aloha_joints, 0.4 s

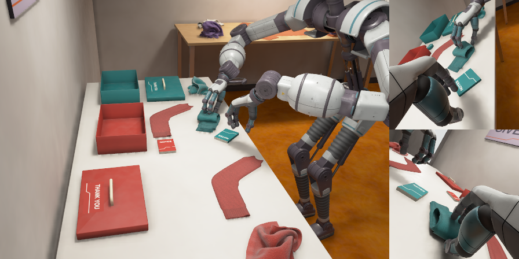R joints 69 58 -74 120 11 -29 54, 655 -91 39, 35 27 -90, 71 55 44, 49, tips 21 23 153, 30 93 155, 6 93 154. L joints 75 61 -58 113 83 -57 -20, 640 209 103, 1 -1 -100, -46 89 -1, 41, tips 21 -28 154, 30 -88 155, 6 -89 155. Torso joints 462. Base. Camera 1267 1401 789, -29 -83 -47, -95 32 2
[1.300, 1.072, -1.015, 1.974, 1.450, -0.992, -0.343, 0.34, 0.021, -0.028, 0.154, 0.030, -0.088, 0.155, 0.006, -0.089, 0.155, 1.206, 1.005, -1.284, 2.092, 0.198, -0.501, 0.938, 0.41, 0.021, 0.023, 0.153, 0.030, 0.093, 0.155, 0.006, 0.093, 0.154, 0.462, 0.000, 0.000, 0.000]

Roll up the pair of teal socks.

[1.301, 1.071, -1.015, 1.973, 1.449, -0.993, -0.343, 0.34, 0.021, -0.028, 0.154, 0.030, -0.088, 0.155, 0.006, -0.089, 0.155, 1.171, 0.996, -1.263, 2.078, 0.153, -0.481, 0.956, 0.30, 0.022, 0.034, 0.152, 0.030, 0.085, 0.154, 0.006, 0.088, 0.154, 0.462, 0.000, 0.000, 0.000]
